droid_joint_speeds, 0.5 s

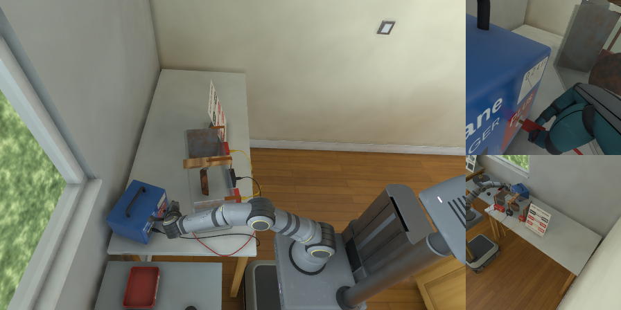R joints 8 54 8 66 117 -63 -36, 634 -177 865, 42 -21 -88, -31 -95 7, 0, tips 12 30 104, 13 49 105, 5 38 54. Torso joints 492. Base. Camera 432 383 1906, -6 -65 -76, -100 2 7

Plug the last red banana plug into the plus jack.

[-0.01, 0.11, 0.01, -0.19, 0.02, -0.05, -0.06, 1.00, 0.000, 0.000, 0.000, 0.000, 0.000, 0.000, 0.000, 0.000, 0.000, 0.000, -0.001, 0.000, 0.000]
